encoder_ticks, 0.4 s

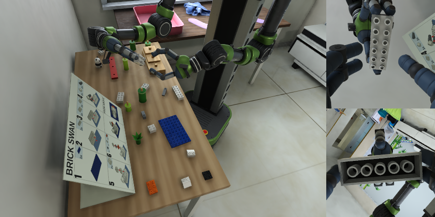R joints 16 19 84 102 -89 148, 557 -122 1041, -23 93 -29, -65 -37 -67, 90, tips 0 -54 146, 12 53 147, -12 53 147. L joints -19 -8 120 18 -51 -67, 528 -61 1035, 45 -89 4, 61 28 -74, 44, tips 0 31 145, 12 -30 147, -12 -30 147. Torso joints 616. Base. Camera 994 326 1464, -53 -38 -76, -61 80 2
2226,2265,3006,3211,1038,3730,90,0,-54,146,12,53,147,-12,53,147,1835,1960,3416,2252,1469,1286,44,0,31,145,12,-30,147,-12,-30,147,616,0,0,2048

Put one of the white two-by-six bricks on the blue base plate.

2226,2265,3007,3210,1038,3730,75,0,-41,147,12,42,147,-12,41,147,1783,2014,3369,2191,1474,1349,44,0,31,145,12,-30,147,-12,-30,147,616,0,0,2048
